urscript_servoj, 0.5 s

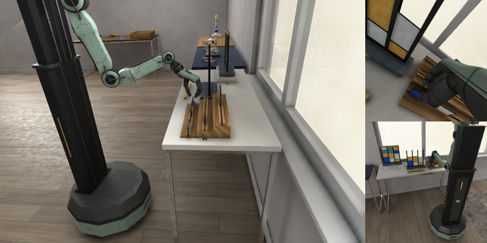R joints -23 9 102 -12 -74 18, 607 195 888, 3 0 -100, 100 7 3, 20, tips 20 37 149, 27 76 150, 5 76 150, -16 77 146. Torso joints 710. Base. Camera 876 -1089 1381, -23 86 -46, 97 23 -5
servoj([-0.3951, 0.1512, 1.7806, -0.2104, -1.2834, 0.3148])
rq_move(211)
set_thumb([0.020, 0.037, 0.149])
set_index([0.027, 0.076, 0.150])
set_middle([0.005, 0.076, 0.150])
set_ring([-0.016, 0.077, 0.146])
set_torso([0.710])
set_base([0.000, 0.000, 0.0000])

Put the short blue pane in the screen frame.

servoj([-0.3936, 0.1399, 1.7028, -0.2161, -1.1960, 0.3333])
rq_move(229)
set_thumb([0.020, 0.042, 0.149])
set_index([0.027, 0.071, 0.150])
set_middle([0.005, 0.071, 0.150])
set_ring([-0.016, 0.071, 0.146])
